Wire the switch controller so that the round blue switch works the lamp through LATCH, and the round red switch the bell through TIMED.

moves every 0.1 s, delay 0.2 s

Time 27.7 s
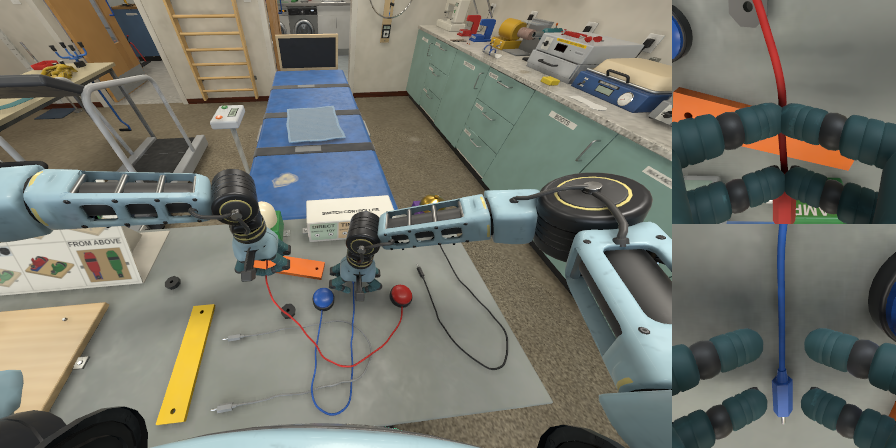C550 R510644316496600496400496501018t519483609i519517609m481517609r481483609e578555298 L459615314500600500401500489000t519504610i519493611m481494607r481507607e392540282

R500512499
hold
R501505499
hold
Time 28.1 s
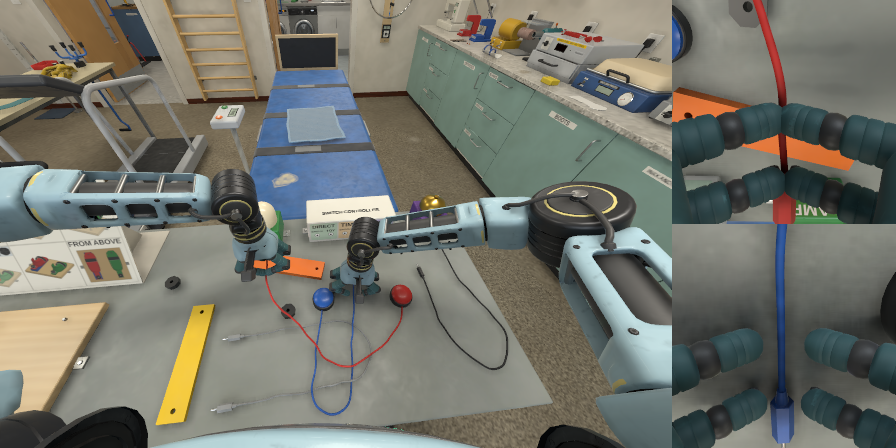C550 R510648316494600495400494501018t519483609i519517609m481517609r481483609e578558298 L459615314500600500401500489000t519504610i519493611m481494607r481507607e392540282

Rt500505500i500495500m500495500r500504501
Rr500503502
Rt500505500
Rt500505500i500495500m500496501r500503502
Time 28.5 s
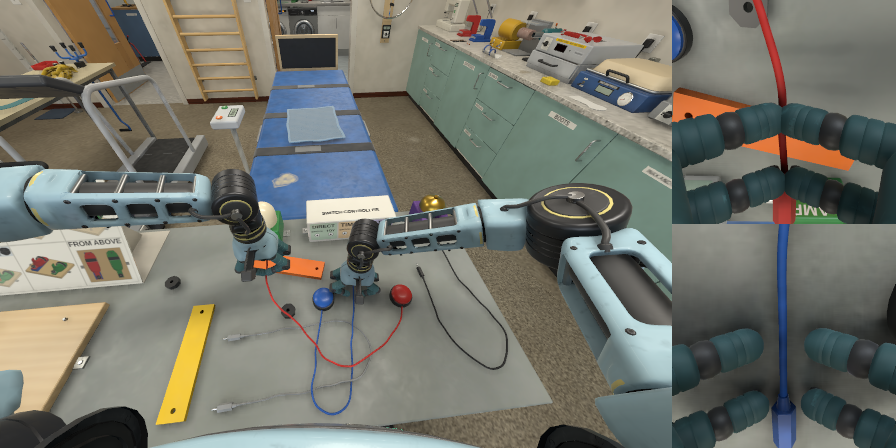C550 R510649317494600495400494502017t519484609i519517609m481516609r481485607e578558298 L459615314500600500401500489000t519504610i519493611m481494607r481507607e392541282

Rt500505500i500495500m500496501r500503502
Rt500505500i500495500m500496500r500503501
Rt500505500i500495500m500501500r500498501
Rt500504500i500495500r500497501
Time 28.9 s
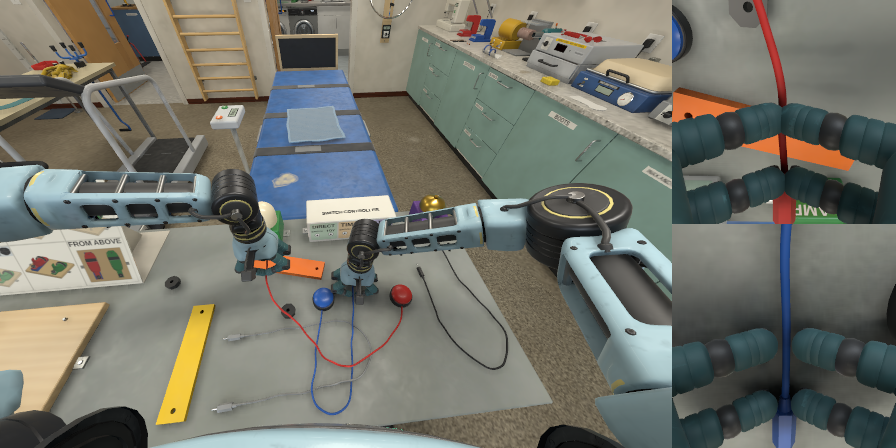C550 R510649317494600495400494502004t519490609i519511609m481511609r481489608e578558298 L459615314500600500401500489000t519504610i519493611m481494607r481507607e392541282

Rt500502498i500497498m500496498r500503499
Rt500507493i500488490m500486491r500513492
Rt500512488i500482481m500480483r500519484
Rt500513487i500480479m500480481r500520482
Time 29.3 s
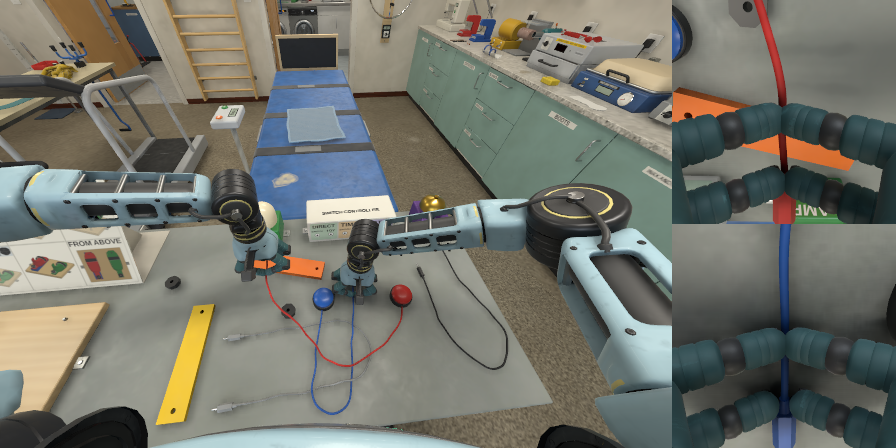C550 R510649316494600495400494502000t519494609i519507610m481511608r481490607e578558298 L459615314500600500401500489000t519504610i519493611m481494607r481507607e392541282

Rt500513488i500481481m500482483r500518484
Rt500511490i500483484m500484486r500515487
Rt500509492i500485487m500486489r500513490
Rt500508494i500488490m500489492r500511493
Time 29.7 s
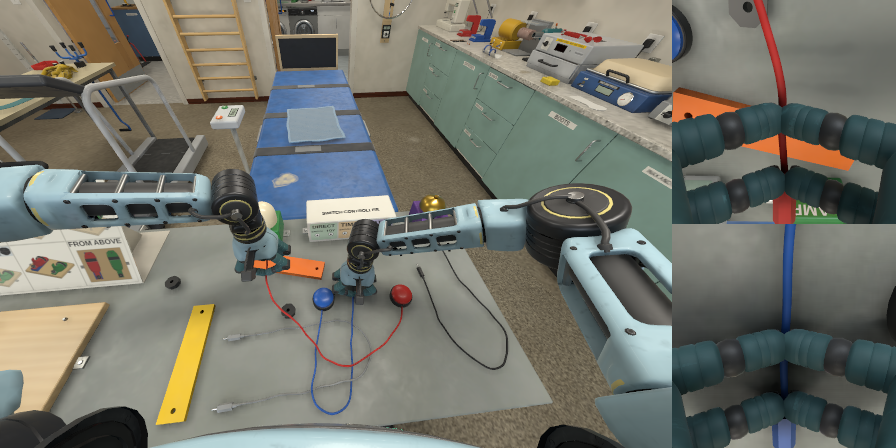C550 R510649316494600495400494502000t519495608i519506608m481507607r481493606e578559298 L459615314500600500401500489000t519504610i519493611m481494607r481507607e392541282

Rt500506495i500490492m500491494r500508495
Rt500504497i500493495m500494496r500506497
Rt500503499i500496497m500496498r500503499
R500500499t500502499i500497498m500497499r500502500
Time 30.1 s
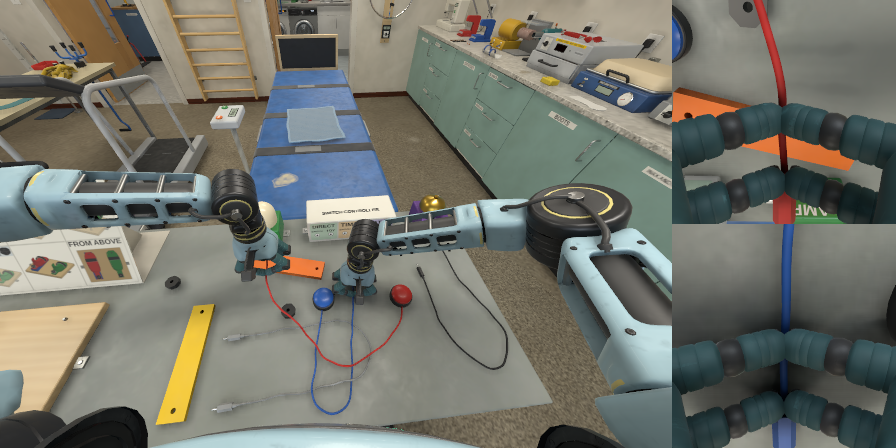C550 R510649316494600495400494502000t519494608i519506608m481507608r481492607e578558298 L459615314500600500401500489000t519504610i519493611m481494607r481507607e392541282

R500498499r500502499
R500495499
R500492499
R501488499
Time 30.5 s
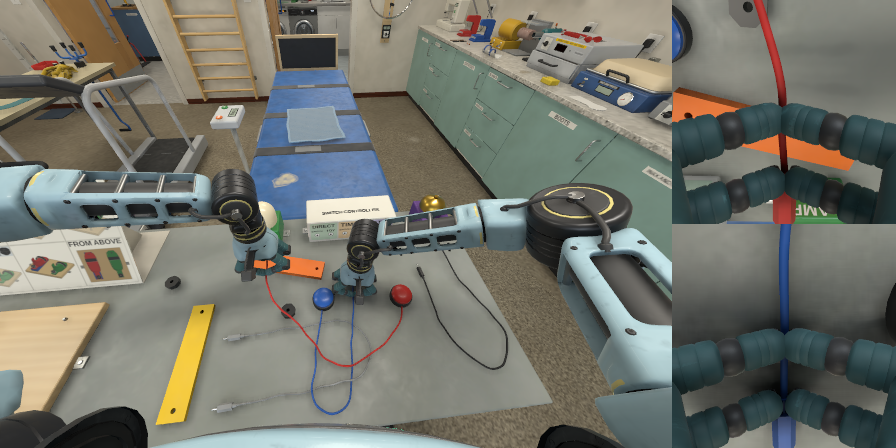C550 R510649316494600495400494502000t519494609i519507609m481508608r481491608e578558298 L459615314500600500401500489000t519504610i519493611m481494607r481507607e392541282

R501484499
R503482502
R508480508
R515482516500499500500
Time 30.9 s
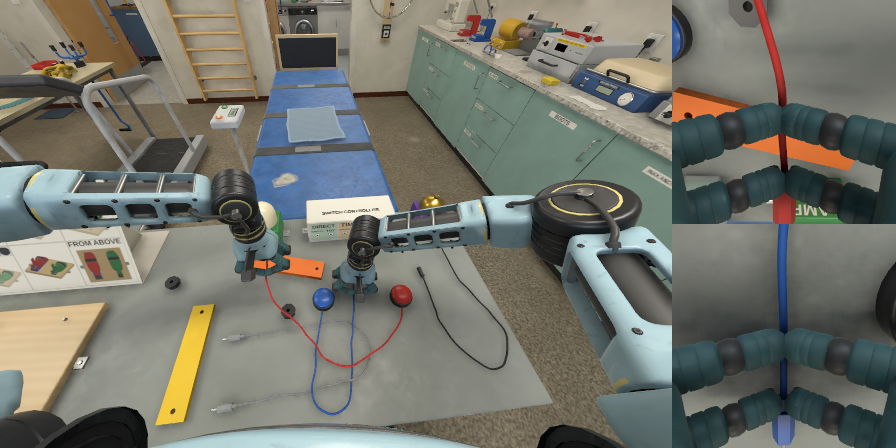C550 R510646316494600495400494502000t519494608i519507609m481508609r481491608e578557297 L459615314500600500401500489000t519504610i519493611m481494607r481507607e392540282

R521486523501498499500
R525492528502495498500
R526498529503494497500
R527502530503492497500
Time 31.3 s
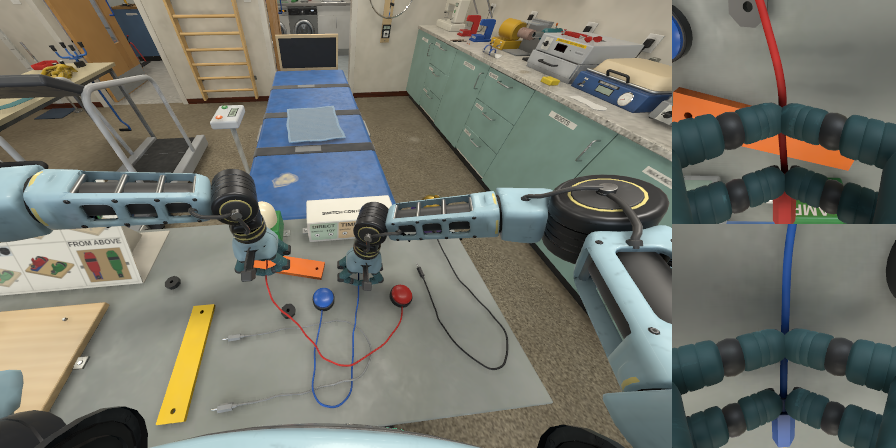C550 R514640321495600495400495500000t519494608i519507609m481508609r481491608e581554297 L459615314500600500401500489000t519504610i519493611m481494607r481507607e392540282

R527504530504492497500
R524505528504493497500
R518504525503495498500
R511502519
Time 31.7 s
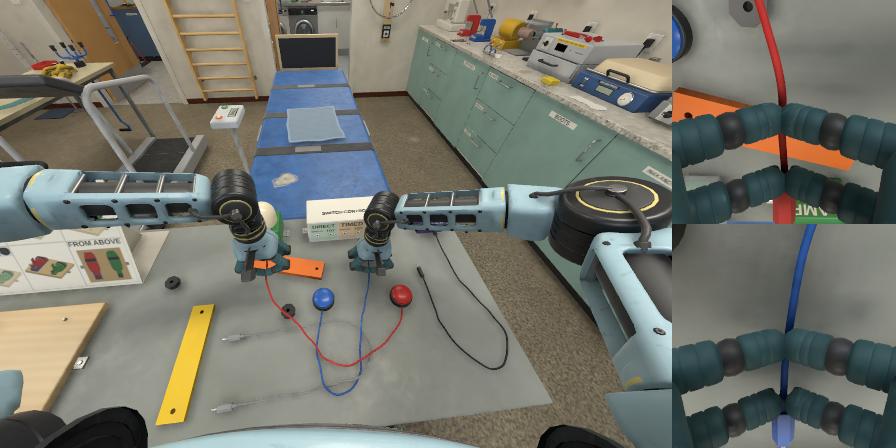C550 R522641331498600498400498492000t519494608i519507609m481508609r481491608e583554296 L459615314500600500401500489000t519504610i519493611m481494607r481507607e392540282

R505500511501498499500
R502499505
hold
hold
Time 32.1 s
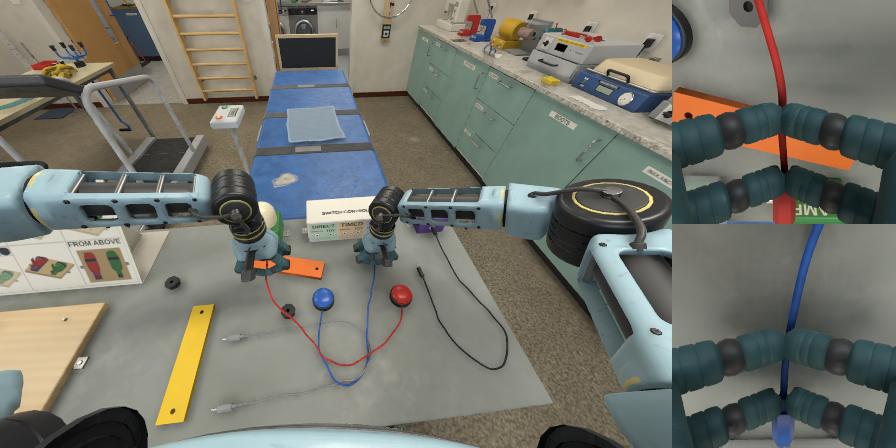C550 R526642337499600500401499489000t519494608i519507609m481508609r481491608e583555296 L459615314500600500401500489000t519504610i519493611m481494607r481507607e392540282

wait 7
R501500500
R504499505501500500500
R507498511501499500500
R508497513
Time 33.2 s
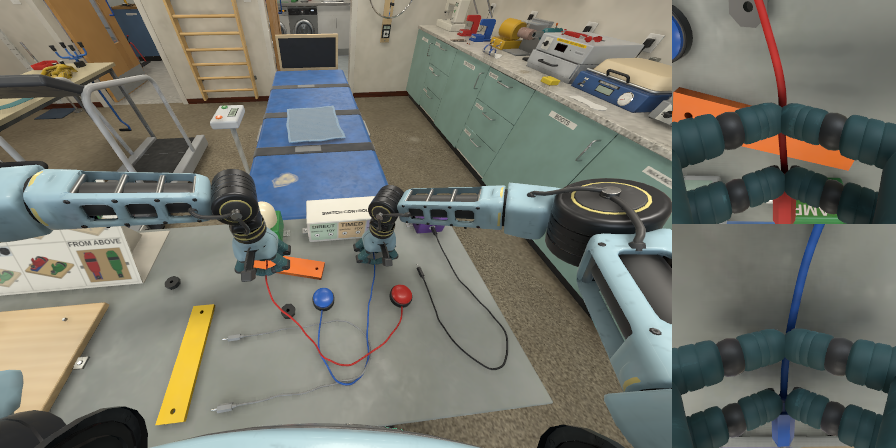C550 R526642337500600500401500488000t519494608i519507609m481508609r481491608e583555296 L459615314500600500401500489000t519504610i519493611m481494607r481507607e392540282

R507497513
R504498511501499500500
R502499509
R500500507
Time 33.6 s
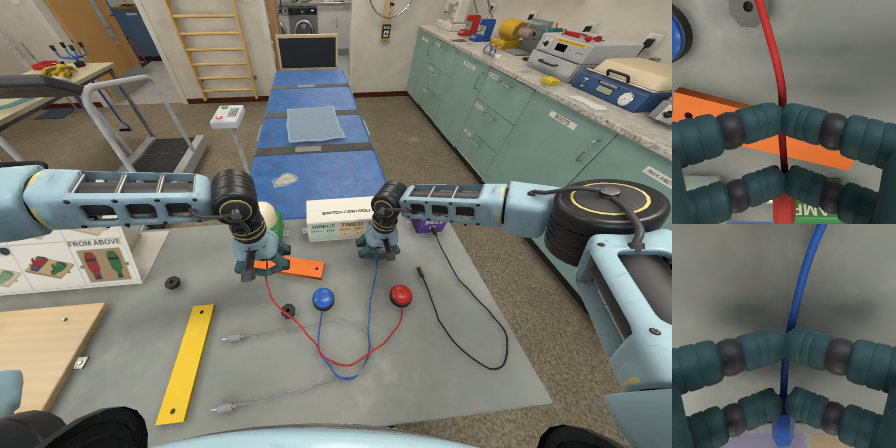C550 R528641341500600501401500487000t519494608i519507609m481508609r481491608e583555296 L459615314500600500401500489000t519504610i519493611m481494607r481507607e392540282

R500500506
R500500505
R500499505
R500499503
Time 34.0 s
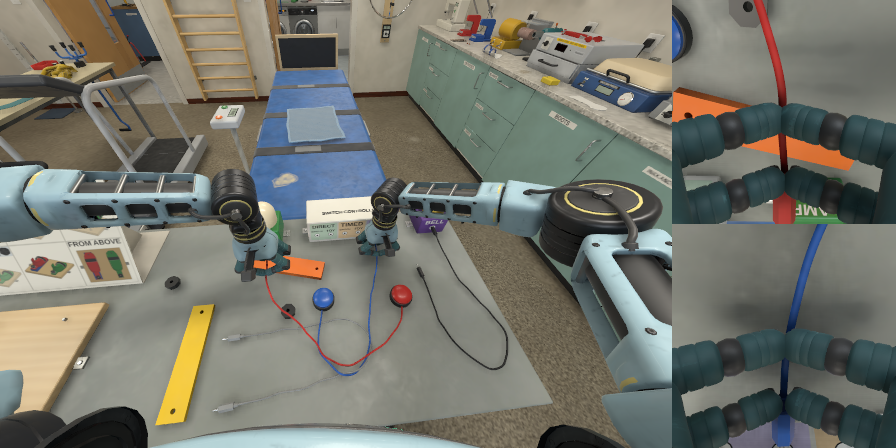C550 R528641344500600501401500487000t519494608i519507609m481508609r481491608e581556296 L459615314500600500401500489000t519504610i519493611m481494607r481507607e392540282

hold
hold
hold
R500499502
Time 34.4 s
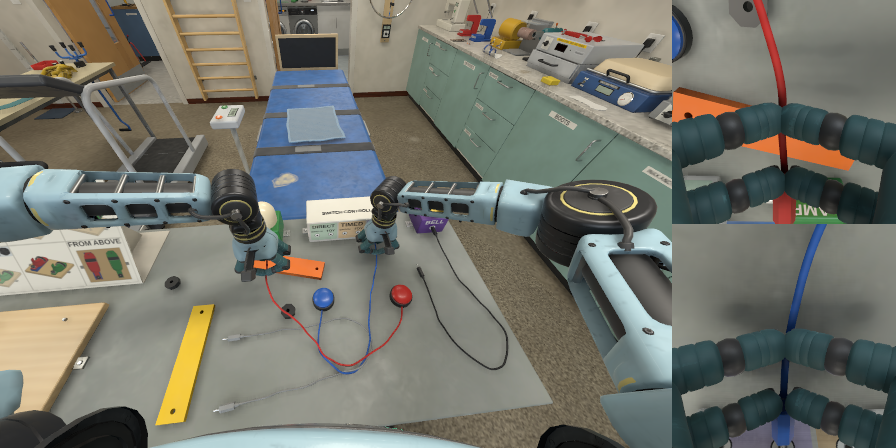C550 R528641345500600501401500487000t519494608i519507609m481508609r481491608e581556297 L459615314500600500401500489000t519504610i519493611m481494607r481507607e392540282

R500499504
R499499506
R499499507
R499499508
R500500508
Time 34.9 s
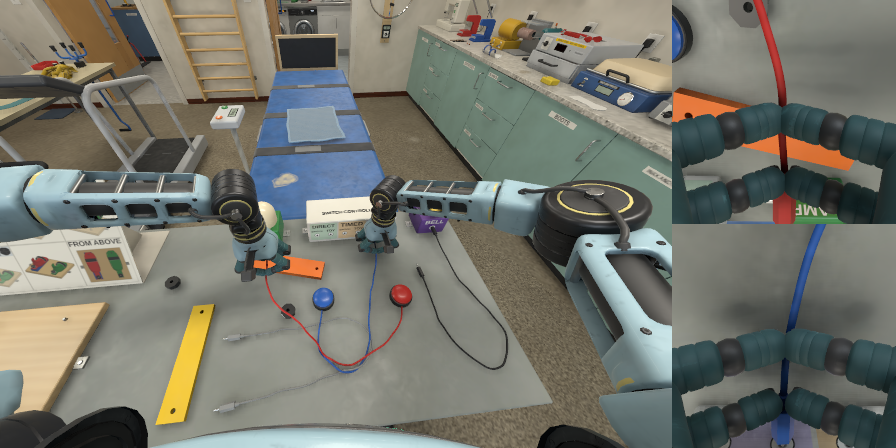C550 R528641347500600501401500487000t519494608i519507609m481508609r481491608e580557297 L459615314500600500401500489000t519504610i519493611m481494607r481507607e392541282

R500499506m500496497r500504498
Rt500503498i500496497
Ri500495496m500495496r500505497
Ri500494496m500494496r500506496
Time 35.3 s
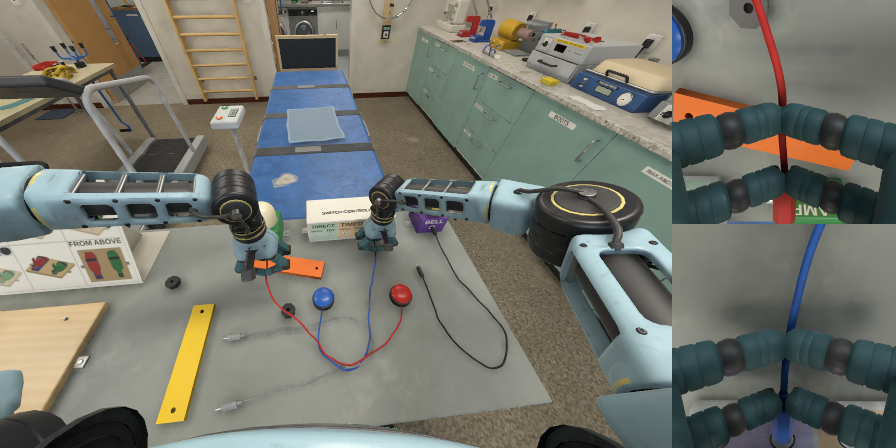C550 R528641348500600501401500487000t519494608i519507609m481508609r481491608e578557298 L459615314500600500401500489000t519504610i519493611m481494607r481507607e392541283

Rt500504498i500494496
Rt500504497i500493495m500493495r500507495
Rr500508495
Rt500505496i500492494m500492494
Rm500491494r500509494
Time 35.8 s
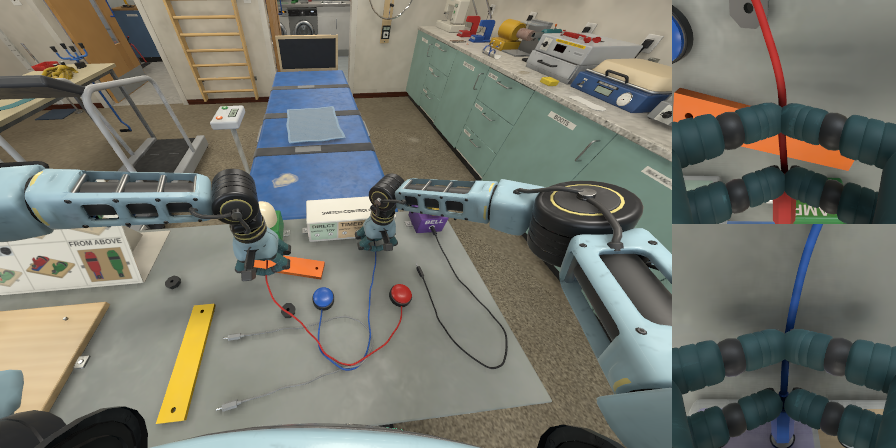C550 R527641349500600502401500487000t519495608i519506608m481508609r481491608e578557298 L459615315500600500401500489000t519504610i519493611m481494607r481507607e392541283

Ri500491493m500491493r500509493
R500499505t500506496m500490493r500510493
Ri500490492m500490492r500510492
Rt500506495m500489491r500511491
R499499505t500507495i500489491r500512491
Rm500488491
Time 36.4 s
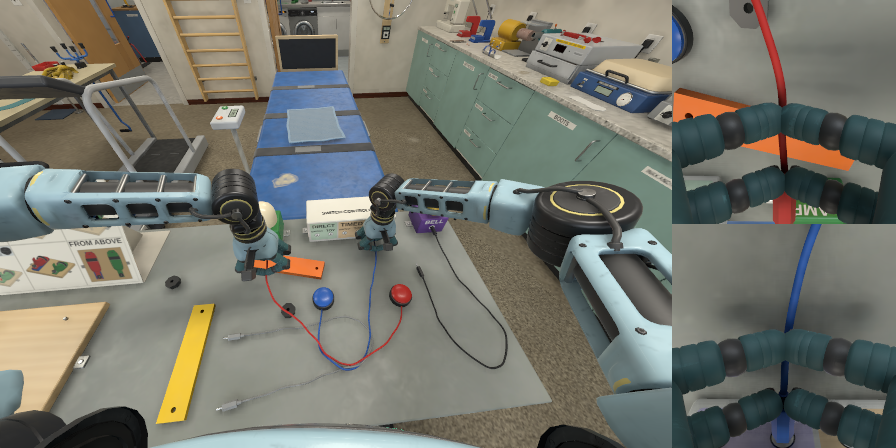C550 R528641349500600502401500487000t519495608i519506608m481508609r481491608e578557298 L459615315500600500401500489000t519504610i519493611m481494607r481507607e392541283

Rt500507494i500488490m500488490r500513490
Rt500508494m500487489
Ri500487490r500514489
Ri500487489m500486488r500514488
